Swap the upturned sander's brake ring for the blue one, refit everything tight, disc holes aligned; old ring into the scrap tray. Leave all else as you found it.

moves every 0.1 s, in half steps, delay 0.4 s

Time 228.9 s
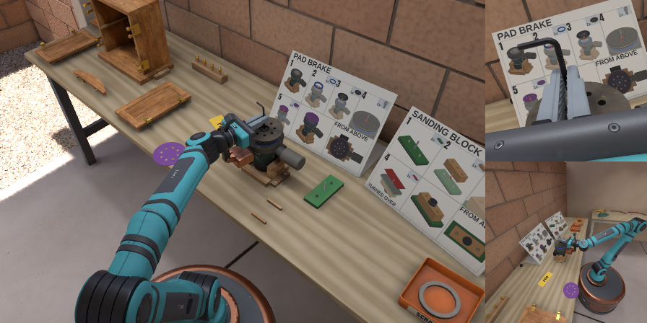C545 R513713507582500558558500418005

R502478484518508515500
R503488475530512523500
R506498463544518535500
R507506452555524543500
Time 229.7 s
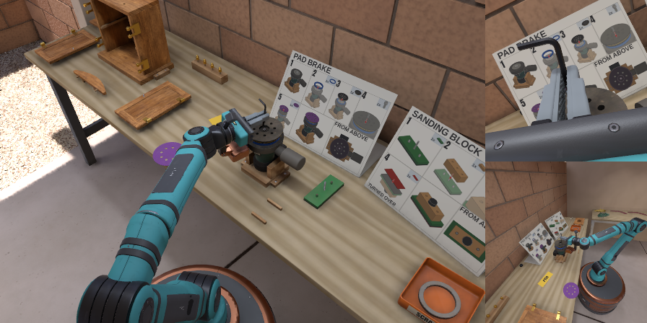C545 R514709502586503551548527417005

R508512439578538549500
R508512438578540546500
R507512438578540547500
R507512438578542545500
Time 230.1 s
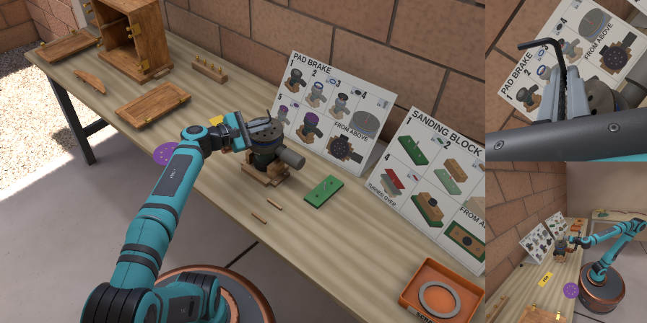C545 R516710493592511538521567429005

R508514437579544543500
R506514438577546542500
R506514439577548539500
R505512440575550537500
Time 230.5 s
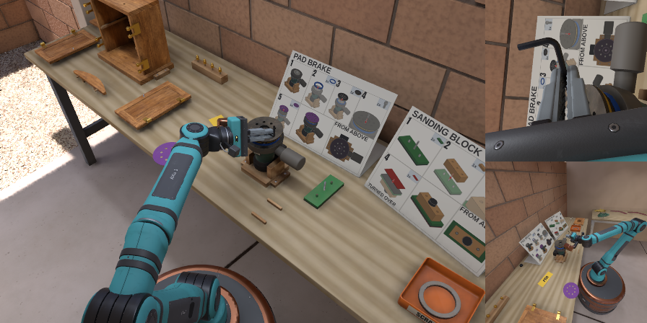C545 R517712483595521525489592463005

R504514438577552536500
R504514439577554535500
R503514437574556533500
R503514439573556531500
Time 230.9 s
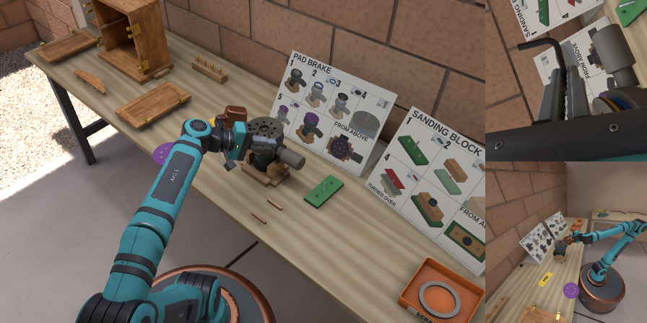C545 R518715474593534512465593509005

R503516442572558532500
R501518446570562530500
R499528460569564529500
R496538473567566527500
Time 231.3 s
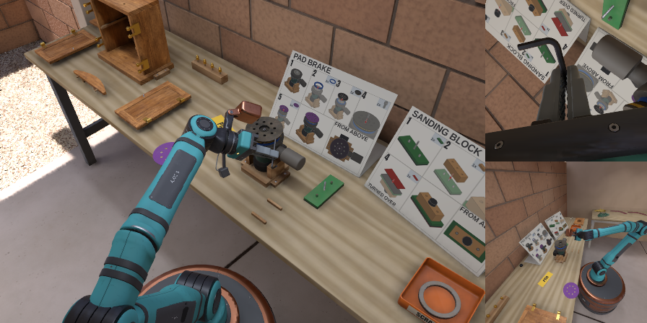C545 R519717464588548503458572555005

R494550487565568526500
R493554494563570525500
R493556496561574523500
R492556497560576523500
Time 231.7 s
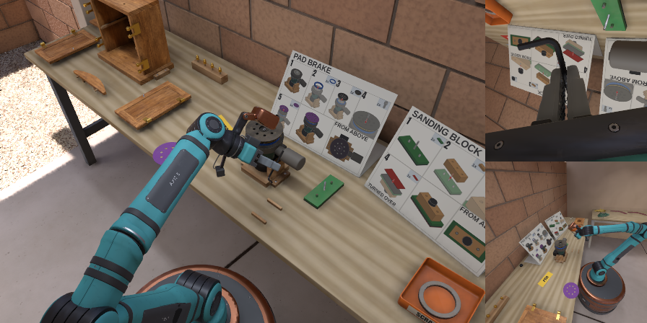C545 R519721457578562496474539588005

R492556498558578521500
R492554499556580520500
R492554500552582519500
R494554500549584518500
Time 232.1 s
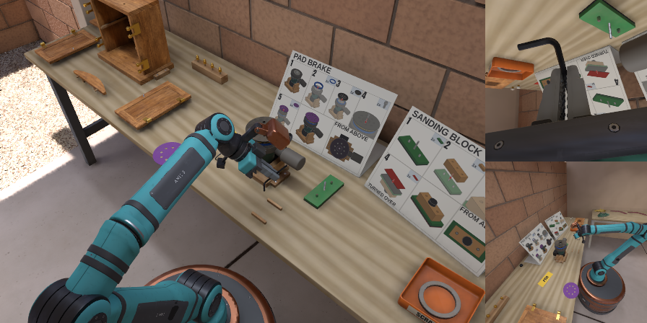C545 R518730456567574491508505600005

R493552499547584519500
R493552500545586517500
R492552499543586517500
R492552500543588517500
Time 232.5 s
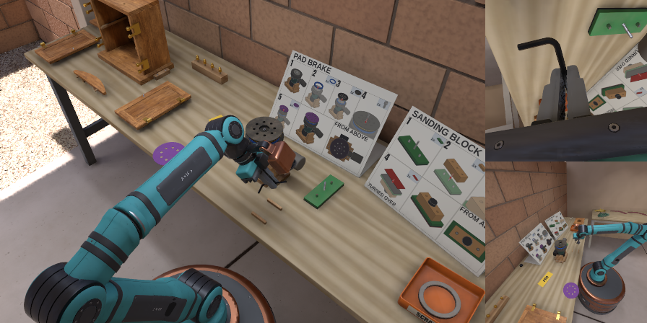C545 R517739455554583488550480584005

R493550500540590517500
R493550501536590518500
R491548501534592517500
R492548500531592517500
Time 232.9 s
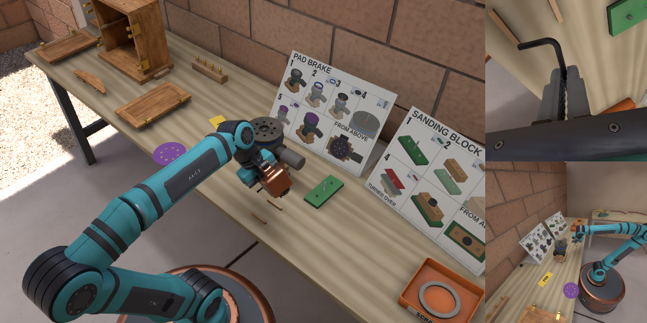C545 R516747455540591488583470546005

R492548501529592517500
R492548500527588517500
R494544501521580516500
R494540500517568514500
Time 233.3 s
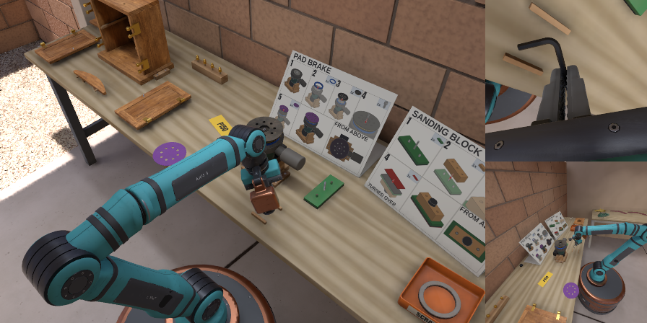C545 R515755456526596490596474495005

R496548500511548510500
R497558499507530505500
R497552499
R500536500
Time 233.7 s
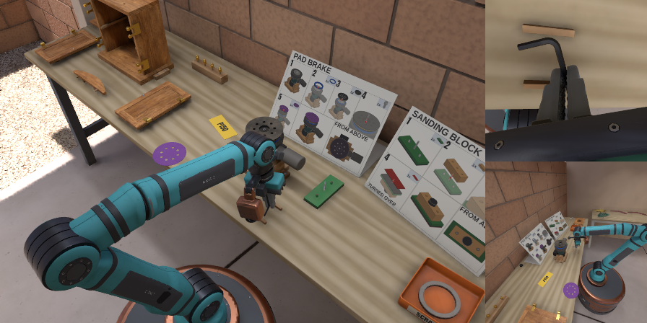C545 R514762456513599494586485451005

R500518500
R500508500
hold
hold
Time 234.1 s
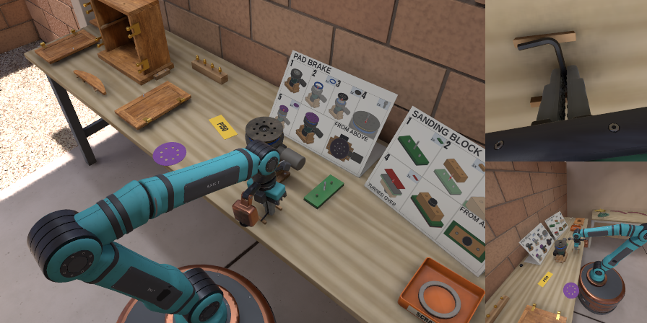C545 R513770456510599495579489440005

R499500498501500502513
hold
hold
hold
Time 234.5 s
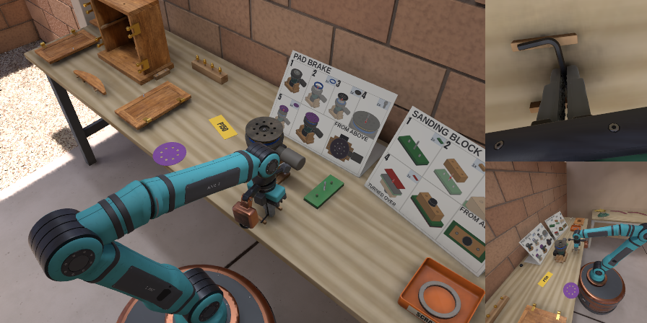C545 R514771456510599495579489440005

R500494500500498500500
R496472501499496498500
R488450501497490500500
R470450500491474502500
R454466499486452505500
